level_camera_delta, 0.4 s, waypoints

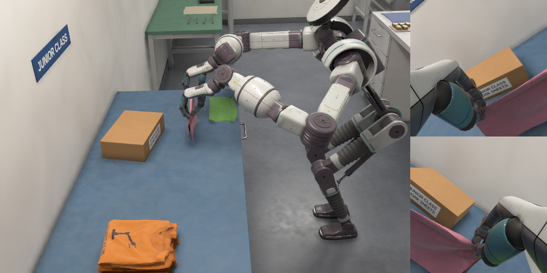R -100 929 2004, -24 97 1, -97 -24 2, 0, tips 22 53 151, 30 68 154, 6 67 153. L -103 928 1775, -24 97 0, 97 24 -3, 0, tips 23 -51 151, 31 -68 154, 6 -64 152. Base. Camera 1892, -2 51 86, 100 4 0

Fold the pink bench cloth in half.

R503501451500500502500t503519492i499486495m500497498 L503502451501500501500t501481493i499515494m500502499 B500500500
